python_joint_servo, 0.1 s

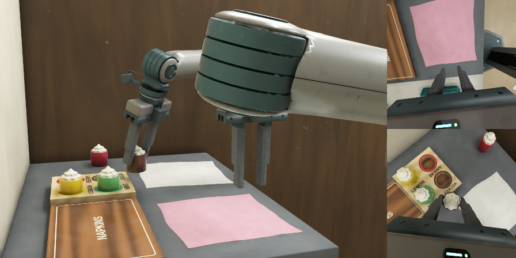R joints 97 20 -95 83 77 -87 86, 749 -111 91, 30 -14 -94, -39 -92 1, 54. L joints 100 37 -85 131 103 -93 33, 436 135 123, 0 0 -100, -87 -49 0, 37. Torso joints 618. Base. Camera 409 924 368, 17 -97 -18, -98 -18 1
right.servo_j([1.695, 0.356, -1.653, 1.446, 1.349, -1.525, 1.497])
right.gripper.move(0.054)
left.servo_j([1.747, 0.650, -1.487, 2.285, 1.800, -1.619, 0.583])
left.gripper.move(0.037)
torso.move(0.618)
base.move(0.000, 0.000, 0.000)

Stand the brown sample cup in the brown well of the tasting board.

right.servo_j([1.679, 0.250, -1.638, 1.152, 1.339, -1.484, 1.313])
right.gripper.move(0.046)
